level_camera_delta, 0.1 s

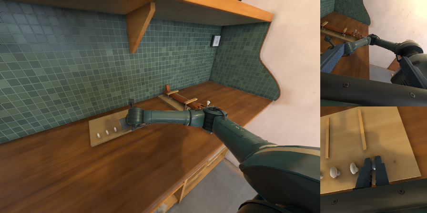R -169 395 458, -37 69 62, 85 -1 52, 8. L -287 47 124, 88 13 46, 47 -19 -86, 110. Base. Head -26 32. Camera 428, 0 53 85, 100 0 0

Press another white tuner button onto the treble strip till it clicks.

R500499500500500500492 L500500500
